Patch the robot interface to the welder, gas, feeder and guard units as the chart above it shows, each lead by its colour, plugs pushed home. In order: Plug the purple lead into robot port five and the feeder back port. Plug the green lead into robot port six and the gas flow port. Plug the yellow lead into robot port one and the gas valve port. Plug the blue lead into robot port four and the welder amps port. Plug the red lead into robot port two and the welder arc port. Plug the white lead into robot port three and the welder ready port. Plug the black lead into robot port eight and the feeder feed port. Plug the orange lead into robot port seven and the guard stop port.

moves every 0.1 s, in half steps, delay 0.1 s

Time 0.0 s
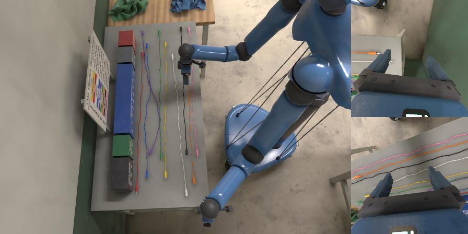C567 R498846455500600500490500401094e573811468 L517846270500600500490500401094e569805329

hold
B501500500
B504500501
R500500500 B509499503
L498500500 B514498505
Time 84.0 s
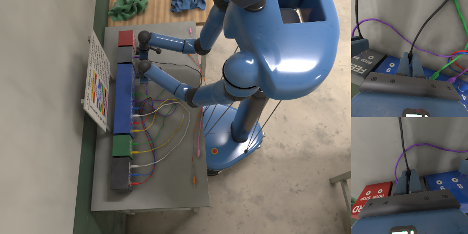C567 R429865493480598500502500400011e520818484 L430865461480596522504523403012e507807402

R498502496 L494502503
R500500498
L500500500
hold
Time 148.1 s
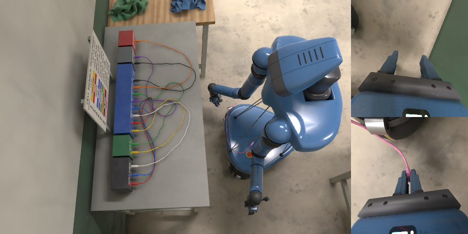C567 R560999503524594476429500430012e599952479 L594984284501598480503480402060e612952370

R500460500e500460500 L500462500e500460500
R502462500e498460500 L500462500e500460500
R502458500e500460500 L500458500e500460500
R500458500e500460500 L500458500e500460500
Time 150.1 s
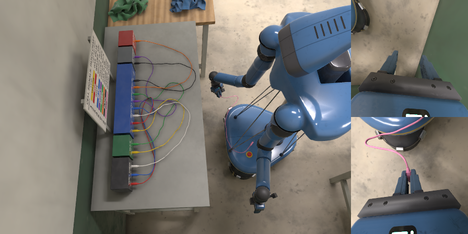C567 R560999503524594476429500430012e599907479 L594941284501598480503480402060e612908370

R500458500e500460500 L500460500e500460500
R500458500e500460500 L500458500e500460500
R500460500e500460500 L500458500e500460500
R500460500e500460500 L500460500e500460500
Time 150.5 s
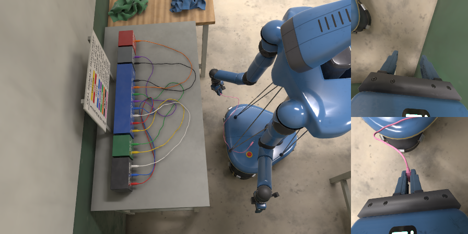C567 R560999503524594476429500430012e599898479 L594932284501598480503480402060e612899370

R500460500e500460500 L500460500e500460500
R500460500e500460500 L500460500e500460500
R500460500e498460500 L500462500e500460500
R500466500e496460504 L500466500e500460502
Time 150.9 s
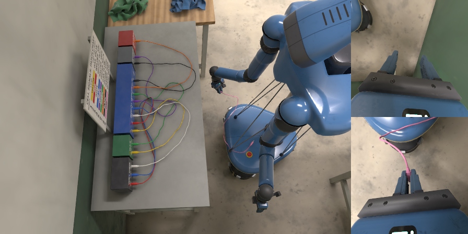C567 R560990503524594476429500430012e599889479 L594922284501598480503480402060e612890370

R500472500e492460506 L500472500e500460504
R500478500e494468504 L500478500e500470502
R500484500e498482502 L500484500e500482500
R500490500e502492500 Le500492500
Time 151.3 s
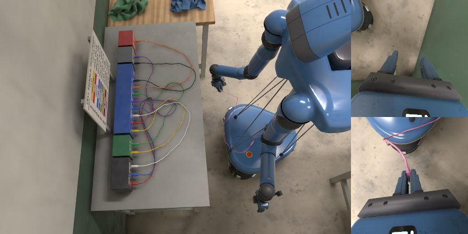C567 R560986503524594476429500430012e598882480 L594919284501598480503480402060e612883370

L500496500
hold
hold
L500496500
R500492500e500492500 L500490500e500492500
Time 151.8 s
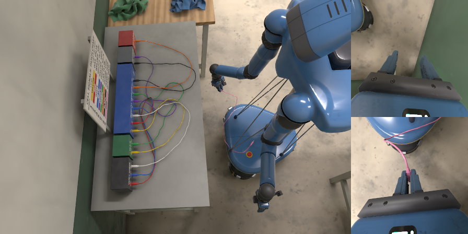C567 R560986503524594476429500430012e598882480 L594918284501598480503480402060e612883370

R500480500e500482500 L500482500e500482500
R500472500e500472500 L500474500e500472500
R500466500e500464500 L500466500e500466500
R500458500e502460498 L500456500e500460498
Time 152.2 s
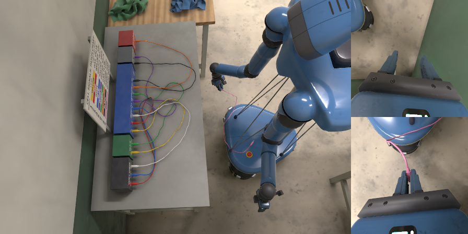C567 R560979503524594476429500430012e598877480 L594911284501598480503480402060e612877370

R500448500e506460496 L500448500e500460498
R500448500e506460494 L500448500e500460496
R500454500e502460498 L500456500e500460498
R502460498e500460500 L500460500e500460500
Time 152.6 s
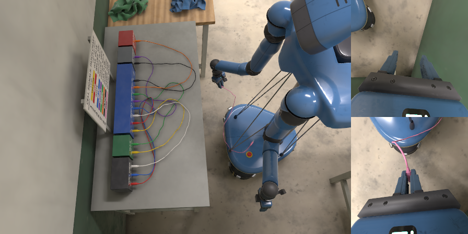C567 R560968503524594476429500430012e599868479 L594901284501598480503480402060e612868370

R500460500e500460500 L500460500e500460500
R500462500e498460502 L502460500e500460500
R500460500e498460500 L502460500e500460500
R500460500e500460500 L500462500e500460500
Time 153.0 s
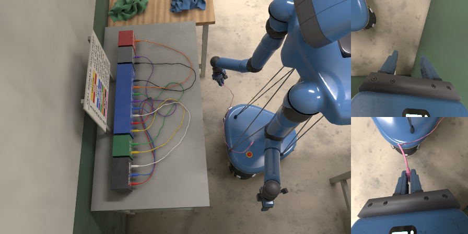C567 R560961503524594476429500430012e599859479 L594893284501598480503480402060e612859370

R500458500e500460500 L500458500e500460500
R500460500e498460500 L500460500e500460500
R500458500e500460500 L500458500e500460498
R500460500e500460500 L500460500e500460500
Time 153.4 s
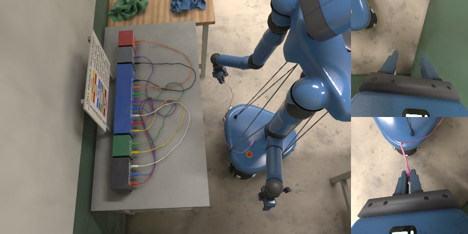C567 R560951503524594476429500430012e599850479 L594884284501598480503480402060e612850370

R500460500e500460500 L500458500e500460500
R500462500e498460500 L500462500e500460500
R500460500e500460500 L500460500e500460500
R500458500e500460500 L500460500e500460500
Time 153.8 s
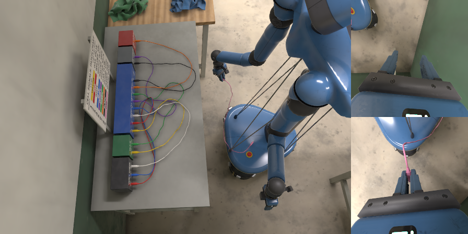C567 R560943503524594476429500430012e599841479 L594875284501598480503480402060e612841370

R500460500e500460500 L500460500e500460500
R502460500e500460500 L500460500e500460500
R500460500e500460500 L500460500e500460500
R500462500e498460502 L500462500e500460500
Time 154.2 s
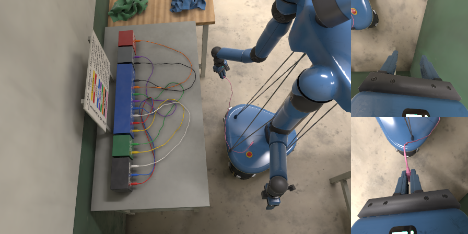C567 R560933503524594476429500430012e599832479 L594865284501598480503480402060e612833370

R500460500e498460500 L500460500e500460500
R500460500e500460500 L500460500e500460500
R500464500e496460502 L500466500e500460502
R500474500e492460506 L500474500e500462504
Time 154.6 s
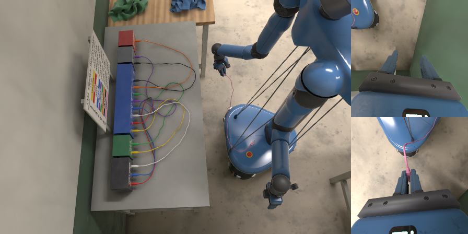C567 R560925503524594476429500430012e599823480 L594857284501598480503480402060e612824370

R500482500e494474504 L500482500e500474502
hold
hold
hold
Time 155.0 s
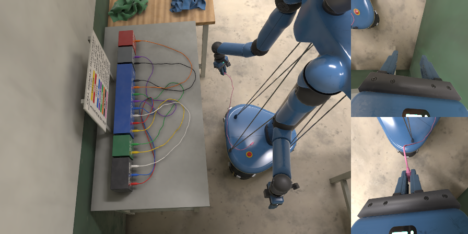C567 R560924503524594476429500430012e598820480 L594856284501598480503480402060e612820370

hold
R498486494502496502500
R493472484502490504500
R487452468506484506500
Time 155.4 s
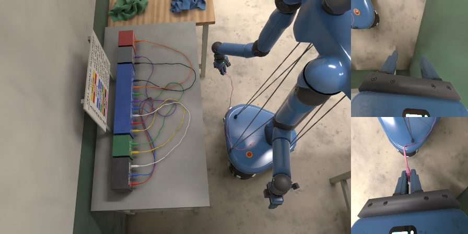C567 R559919500523595478432500426012e601820478 L594856284501598480503480402060e612820370

R482432455508478508500
R480420447508472510500
R478414443508470512500
R476412441506470512500
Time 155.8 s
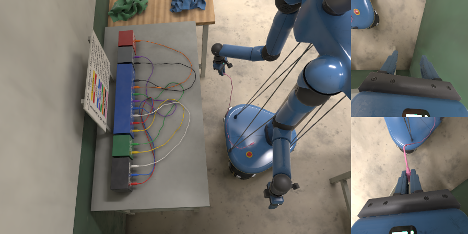C567 R554901489518598490449501414012e615820471 L594856284501598480503480402060e612820370

R476414439506468512500
R476416435506466514500
R476420431504466514500
R476424429502466514500
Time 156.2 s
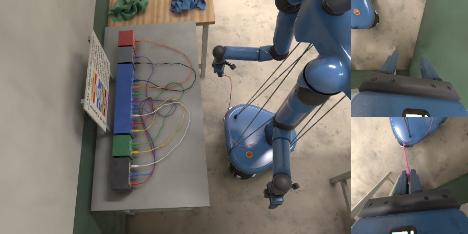C567 R550885476510599497470501405012e623819473 L594856284501598480503480402060e612820370

R478426429502466514500
R478430427502466514500
R479436425500464514500
R479438423498464514500
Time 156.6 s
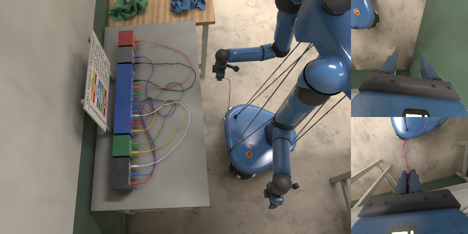C567 R545870460499600501496500400012e623819477 L594856284501598480503480402060e612820370

R481440423498464514500
R481440421498464514500
R479440421498464514500
R479440423496464514500
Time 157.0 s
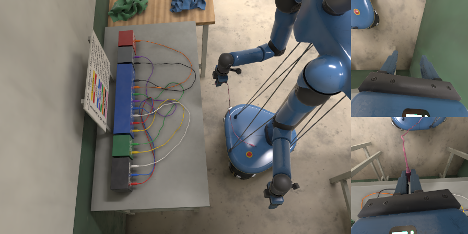C567 R540855441487599497526501403012e617820478 L594856284501598480503480402060e612820370

R481440423494466514500
R481440423494466514500
R481438423494466512500
R481438425492468512500
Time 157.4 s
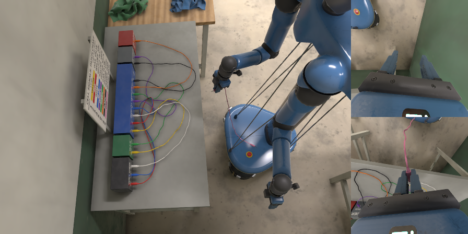C567 R536841424479597488550500413012e607821474 L594856284501598480503480402060e612820370

R480438427492472512500
R482438431492478512500
R484440437490482512500
R484442443490486512500
